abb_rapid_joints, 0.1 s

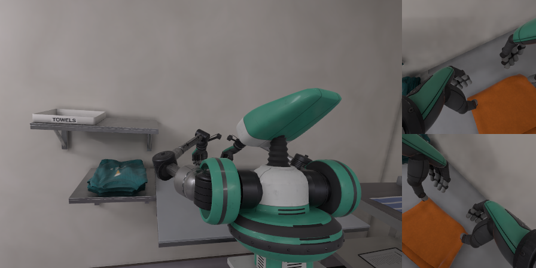R joints 98 24 -68 66 75 -72 23, 681 -54 932, -16 14 -98, 93 35 -10, 42, tips 15 19 124, 21 75 125, 4 75 125, -12 76 121, -28 78 109. L joints 98 28 -71 75 64 -78 56, 675 81 930, -12 -22 -97, -98 -11 14, 42, tips 15 -18 124, 21 -75 125, 4 -75 125, -12 -76 122, -28 -78 109. Torso joints 162. Base. Camera -509 410 1354, 95 -24 -19, -22 -97 9
T_ROB_R: MoveAbsJ [97.6,23.5,-68.5,65.8,75.3,-72.4,23.3], vmax, fine, tool0;
T_ROB_R: g_MoveTo 41.7;
T_ROB_R: Set_thumb [15.0,18.5,124.1];
T_ROB_R: Set_index [21.4,75.3,124.9];
T_ROB_R: Set_middle [4.1,75.1,125.1];
T_ROB_R: Set_ring [-12.3,75.8,121.3];
T_ROB_R: Set_little [-27.9,77.8,109.1];
T_ROB_L: MoveAbsJ [97.8,28.1,-70.8,75.4,64.5,-78.2,55.7], vmax, fine, tool0;
T_ROB_L: g_MoveTo 42.1;
T_ROB_L: Set_thumb [14.6,-18.3,124.2];
T_ROB_L: Set_index [21.0,-75.4,125.4];
T_ROB_L: Set_middle [4.1,-75.3,125.1];
T_ROB_L: Set_ring [-12.4,-75.8,121.6];
T_ROB_L: Set_little [-27.8,-78.0,109.5];
Set_torso [161.5];
Set_base [0.0,0.0,0.0];

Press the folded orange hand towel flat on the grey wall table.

T_ROB_R: MoveAbsJ [97.5,23.9,-68.5,66.5,75.2,-72.5,24.0], vmax, fine, tool0;
T_ROB_R: g_MoveTo 43.4;
T_ROB_R: Set_thumb [15.0,17.0,124.1];
T_ROB_R: Set_index [21.5,76.3,124.9];
T_ROB_R: Set_middle [4.1,76.6,125.1];
T_ROB_R: Set_ring [-12.3,76.9,121.3];
T_ROB_R: Set_little [-27.9,78.9,109.1];
T_ROB_L: MoveAbsJ [97.8,28.4,-70.8,76.1,64.4,-78.5,56.1], vmax, fine, tool0;
T_ROB_L: g_MoveTo 42.4;
T_ROB_L: Set_thumb [14.8,-18.1,124.2];
T_ROB_L: Set_index [21.0,-75.5,125.4];
T_ROB_L: Set_middle [4.1,-75.6,125.1];
T_ROB_L: Set_ring [-12.4,-75.9,121.6];
T_ROB_L: Set_little [-27.8,-78.2,109.5];
Set_base [-0.2,0.0,0.0];
